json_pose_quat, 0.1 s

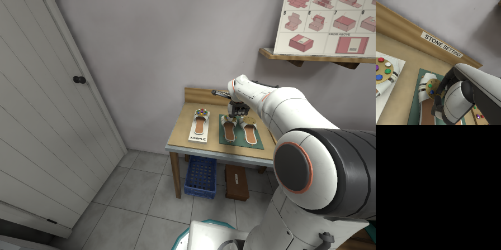R 678 18 895, -1 0 -100, 92 -39 -1, 0, tips 24 51 155, 26 78 157, 9 62 96, -14 59 85, -30 57 77. Base. Camera 25 172 1364, 76 14 -64, 18 -98 0
{"arm": {"position": [0.678, 0.018, 0.895], "rotation": [0.002, -0.832, -0.554, 0.002], "gripper": 0.000, "thumb": [0.024, 0.051, 0.155], "index": [0.026, 0.078, 0.157], "middle": [0.009, 0.062, 0.096], "ring": [-0.014, 0.059, 0.085], "little": [-0.030, 0.057, 0.077]}, "base": [0.000, 0.000, 0.000]}

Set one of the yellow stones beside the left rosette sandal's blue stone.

{"arm": {"position": [0.678, 0.017, 0.897], "thumb": [0.024, 0.050, 0.155], "index": [0.026, 0.079, 0.157], "middle": [0.010, 0.062, 0.095], "ring": [-0.014, 0.059, 0.084]}}
